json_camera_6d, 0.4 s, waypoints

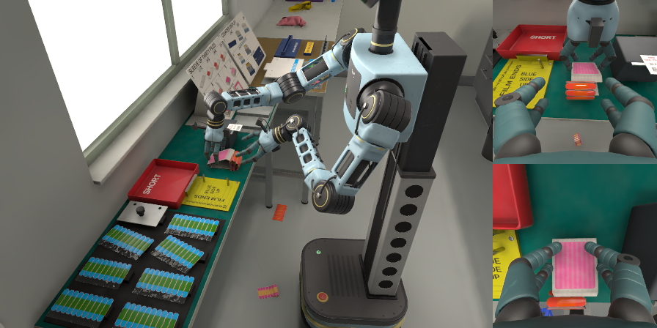R -119 -37 1447, -6 79 62, 22 -59 78, 31, tips 19 -26 130, 19 21 129, -19 41 131, -19 -42 131. L -5 -50 1372, -81 34 47, 21 -59 78, 84, tips 19 50 131, 19 -50 131, -19 -50 131, -19 50 131. Base. Camera 1675, -3 -80 -60
{"right": {"position": [-0.119, -0.037, 1.447], "rotation": [-0.975, -0.176, 0.136, 0.215, -0.593, 0.776], "gripper": 0.031, "thumb": [0.019, -0.026, 0.130], "index": [0.019, 0.021, 0.129], "middle": [-0.019, 0.041, 0.131], "ring": [-0.019, -0.042, 0.131]}, "left": {"position": [-0.005, -0.050, 1.372], "rotation": [-0.542, -0.732, -0.413, 0.207, -0.592, 0.779], "gripper": 0.084, "thumb": [0.019, 0.050, 0.131], "index": [0.019, -0.050, 0.131], "middle": [-0.019, -0.050, 0.131], "ring": [-0.019, 0.050, 0.131]}, "base": [0.000, 0.000, 0.000]}

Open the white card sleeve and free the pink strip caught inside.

{"right": {"position": [-0.119, -0.037, 1.447], "rotation": [-0.975, -0.176, 0.136, 0.215, -0.593, 0.776], "gripper": 0.030, "thumb": [0.019, -0.025, 0.129], "index": [0.019, 0.021, 0.128], "middle": [-0.019, 0.023, 0.129], "ring": [-0.019, -0.024, 0.129]}, "left": {"position": [-0.016, -0.046, 1.390], "rotation": [-0.372, -0.785, -0.495, 0.212, -0.591, 0.778], "gripper": 0.084, "thumb": [0.019, 0.050, 0.131], "index": [0.019, -0.050, 0.131], "middle": [-0.019, -0.050, 0.131], "ring": [-0.019, 0.050, 0.131]}, "base": [0.000, 0.000, 0.000]}
